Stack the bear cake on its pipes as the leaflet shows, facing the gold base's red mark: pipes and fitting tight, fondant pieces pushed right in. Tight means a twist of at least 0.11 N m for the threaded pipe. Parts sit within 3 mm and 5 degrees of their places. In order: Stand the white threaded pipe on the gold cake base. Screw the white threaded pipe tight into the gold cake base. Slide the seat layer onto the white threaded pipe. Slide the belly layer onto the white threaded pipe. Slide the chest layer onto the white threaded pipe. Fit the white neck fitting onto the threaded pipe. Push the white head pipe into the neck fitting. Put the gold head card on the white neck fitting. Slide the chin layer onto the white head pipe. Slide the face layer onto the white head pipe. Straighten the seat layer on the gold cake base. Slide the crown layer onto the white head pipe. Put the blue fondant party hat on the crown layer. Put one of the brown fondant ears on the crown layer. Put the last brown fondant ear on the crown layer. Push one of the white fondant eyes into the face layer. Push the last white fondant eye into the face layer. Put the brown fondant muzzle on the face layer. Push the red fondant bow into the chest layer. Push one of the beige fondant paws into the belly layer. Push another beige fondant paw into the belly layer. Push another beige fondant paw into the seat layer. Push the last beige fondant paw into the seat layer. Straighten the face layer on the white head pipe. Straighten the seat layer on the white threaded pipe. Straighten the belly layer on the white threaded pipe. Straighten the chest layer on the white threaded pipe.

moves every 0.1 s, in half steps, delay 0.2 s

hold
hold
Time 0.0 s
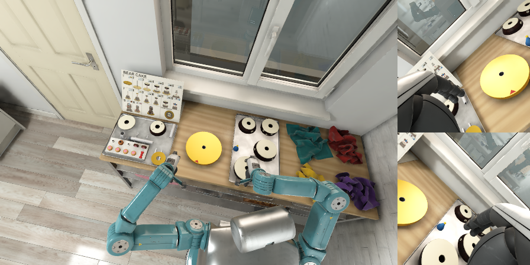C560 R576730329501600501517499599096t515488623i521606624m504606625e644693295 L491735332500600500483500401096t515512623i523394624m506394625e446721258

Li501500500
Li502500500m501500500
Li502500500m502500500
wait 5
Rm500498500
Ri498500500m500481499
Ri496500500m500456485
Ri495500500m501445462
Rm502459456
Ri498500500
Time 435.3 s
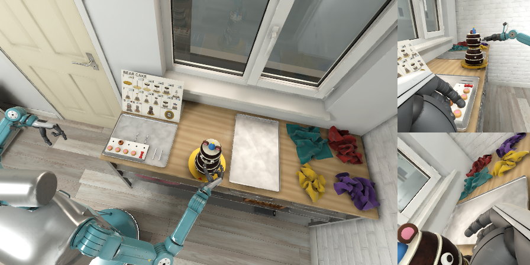C560 R541759346489513599597525507060t516497625i514600625m506544574e482771241 L329761375535575443408514463044t515494624i515413626m506456575e255761342

hold
R498500499t499505501i500498501
R486506497494496498500t500511501i500492502
R468512495487492495500t500513501i500489502
R445522493480488491500t500512500i500488501
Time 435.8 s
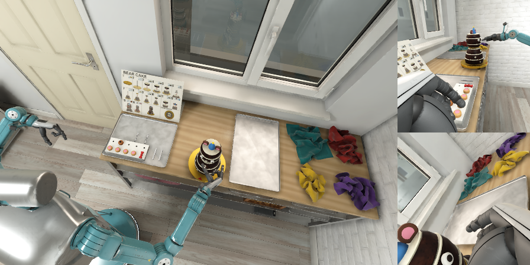C560 R540760346489514598597525507068t515491624i515604624m506544574e482771241 L329761375535575443408514463044t515494624i515413626m506456575e255761342

R424534494473482486500t500511500i500489500
R406544501466476482500t500512500i500490500
R395548509464472481500t500506500i500490500e505480474
R390552516465470479500t500505500i500490500e509478486
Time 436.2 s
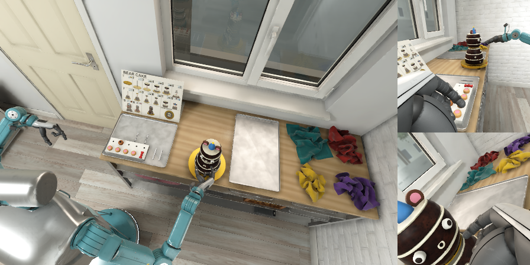C560 R524767345479535591597517515042t515509625i515587626m506544574e480770234 L329761375535575443408514463044t515494624i515413626m506456575e255761342

R388550522468466478500t500503500i500497500
R389544524471464479500i500496500
R391540527473464480500t500503500
R387538530475462476500t501500500
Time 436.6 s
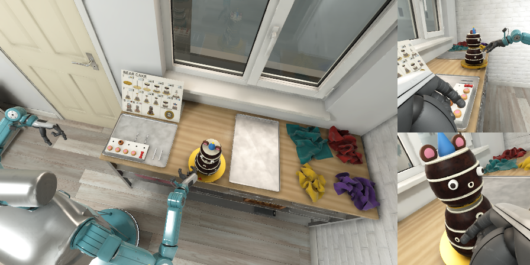C560 R502778348469557576594509532034t515513625i515580626m506544574e482767232 L329761375534575443408514463044t515494624i515413626m506456575e255761342

R380534533475458474500t500505499i500494499m500500499
R376530537478456473500t500501500i500499500m500500501
R378526539480454474500t500501500i500501500
R382522539482454472500m500500501
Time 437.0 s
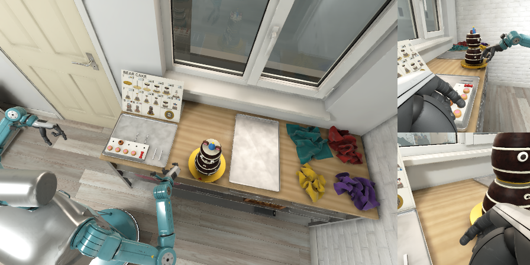C560 R474787354462578551580499560027t515517624i515574625m506544574e484769245 L329761375534575443408514463044t515494624i515413626m506456575e255761342

R387518538485454471500
R384514539487452470500
R381510542488450468500
R381508547489448466500
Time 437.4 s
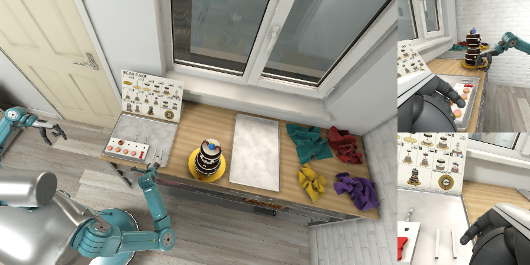C560 R452791361466589531558494582029t515516624i515577626m506543575e482773259 L329761375534575443408514463044t515494624i515413626m506456575e255761342

R385504548492446463500
R395502545496448464500e461486603
R404500544498452465500
R409498546498452463500
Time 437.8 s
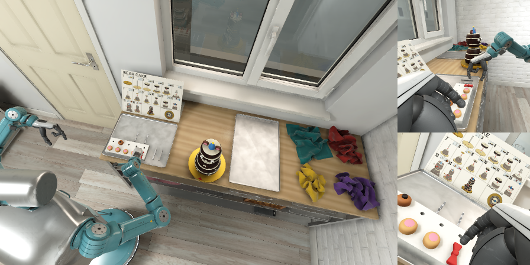C560 R427793370484598514520489597029t515516624i515577626m506543575e474776282 L329761375534575443408514463044t515494624i515413626m506456575e255761342

R409494548501450462500
R413496552501450460500
R419498554504450459500
R429502555505454462500
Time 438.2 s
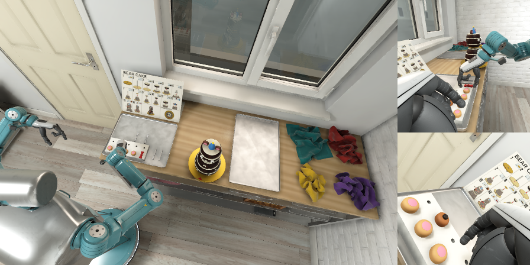C560 R408793380508599511480490598029t515516624i515577626m506543575e464771302 L329761375534575443408514463044t515494624i515413626m506456575e255761342

R443506554506460466500
R459506545505468474500
R474506531502478482500
R488504517501488490500
